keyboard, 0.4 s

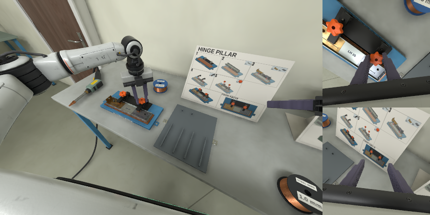R 422 269 259, -3 71 71, 100 -1 5, 68. L -103 398 410, 0 100 0, 94 0 34, 36. Base. Head 12 48. Camera 1333, 0 74 67, 100 0 0

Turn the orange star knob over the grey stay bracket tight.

L> e45 x10
